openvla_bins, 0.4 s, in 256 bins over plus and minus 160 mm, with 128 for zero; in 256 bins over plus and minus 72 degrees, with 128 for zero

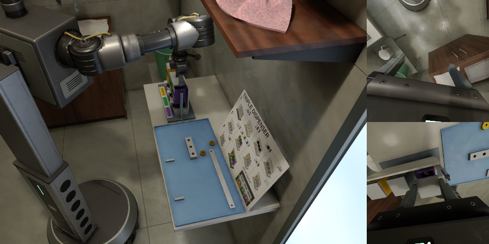R -20 -207 1422, -2 70 72, 22 70 -68, 55. L -599 -600 1515, -1 69 72, -88 -34 32, 110. Camera 1941, 1 -69 -72

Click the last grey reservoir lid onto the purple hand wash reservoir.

131 134 138 128 128 128 101 128 128 128 128 128 128 255
